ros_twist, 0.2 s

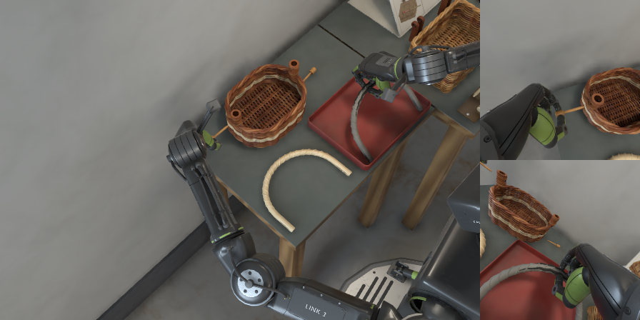R 416 -303 858, 10 1 -100, 98 -20 9, 2, tips 18 34 106, 18 58 108, 7 45 63, -10 42 56, -22 42 51. L 651 22 853, -29 -45 -84, -96 17 23, 2, tips 18 -34 106, 19 -57 108, 6 -45 62, -10 -42 56, -22 -42 51. Camera 144 538 2088, 30 -36 -88, -82 -57 -5

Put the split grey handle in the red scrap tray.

right_twist: {linear: {x: 0.076, y: -0.016, z: -0.119}, angular: {x: -0.08, y: -0.21, z: 0.00}}
right_gripper: {position: 0.000}
right_thumb: {thumb_x: 0.000, thumb_y: 0.000, thumb_z: 0.000}
right_index: {index_x: 0.000, index_y: 0.000, index_z: 0.000}
right_middle: {middle_x: 0.000, middle_y: 0.000, middle_z: 0.000}
right_ring: {ring_x: 0.000, ring_y: 0.000, ring_z: 0.000}
right_little: {little_x: 0.000, little_y: 0.000, little_z: 0.000}
left_twist: {linear: {x: 0.000, y: 0.000, z: 0.000}, angular: {x: 0.00, y: 0.00, z: 0.00}}
left_gripper: {position: 0.000}
left_thumb: {thumb_x: 0.000, thumb_y: 0.000, thumb_z: 0.000}
left_index: {index_x: 0.000, index_y: 0.000, index_z: 0.000}
left_middle: {middle_x: 0.000, middle_y: 0.000, middle_z: 0.000}
left_ring: {ring_x: 0.000, ring_y: 0.000, ring_z: 0.000}
left_little: {little_x: 0.000, little_y: 0.000, little_z: 0.000}
